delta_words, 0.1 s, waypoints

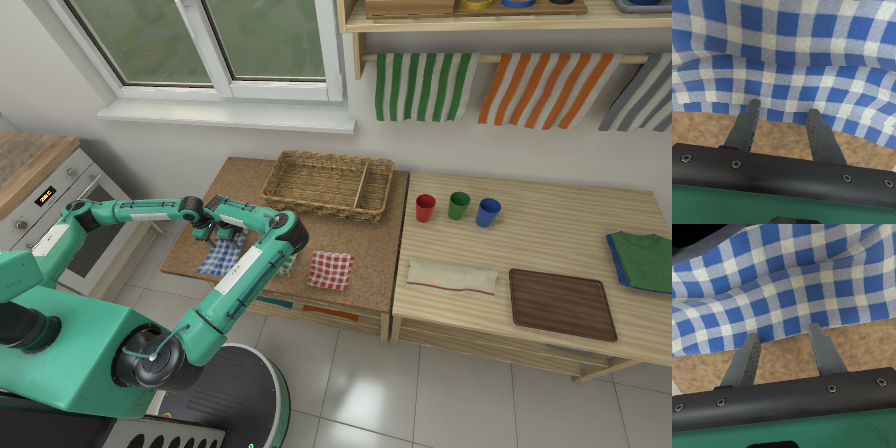R -504 1004 683, 0 100 0, 20 0 98, 51. L -614 1019 703, 0 100 0, -20 0 -98, 48. Base. Camera 1038, -9 80 59, 99 11 0

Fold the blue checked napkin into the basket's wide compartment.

R left 2 down 5 away 1 tipaway 0 L left 9 away 2 B500500500
